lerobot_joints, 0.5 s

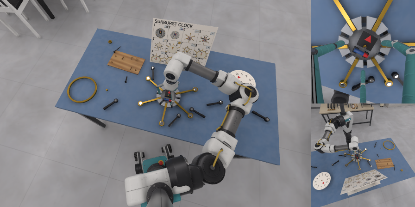R joints 93 52 -80 106 -91 97 -8, 506 -189 877, 0 0 -100, -49 -87 0, 112, tips 0 -62 199, 54 31 200, -54 31 200. Torso joints 255. Base. Camera 140 -20 1753, 35 -8 -93, -22 -98 0
{"j1.pos": 92.7, "j2.pos": 52.1, "j3.pos": -80.0, "j4.pos": 105.5, "j5.pos": -91.3, "j6.pos": 97.4, "j7.pos": -7.7, "grip.pos": 64, "thumb_x.pos": 0.0, "thumb_y.pos": -62.5, "thumb_z.pos": 199.5, "index_x.pos": 54.0, "index_y.pos": 31.0, "index_z.pos": 199.8, "middle_x.pos": -53.9, "middle_y.pos": 30.8, "middle_z.pos": 199.5, "t1.pos": 255.3, "forward.pos": 0.0, "left.pos": 0.0, "turn_left.pos": 0.0}

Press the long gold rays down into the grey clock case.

{"j1.pos": 92.2, "j2.pos": 51.7, "j3.pos": -79.4, "j4.pos": 105.5, "j5.pos": -91.5, "j6.pos": 97.5, "j7.pos": -38.8, "grip.pos": 64, "thumb_x.pos": 0.0, "thumb_y.pos": -62.5, "thumb_z.pos": 199.7, "index_x.pos": 54.5, "index_y.pos": 31.1, "index_z.pos": 199.2, "middle_x.pos": -54.3, "middle_y.pos": 30.9, "middle_z.pos": 199.5, "t1.pos": 255.3, "forward.pos": -0.2, "left.pos": 0.0, "turn_left.pos": 0.0}
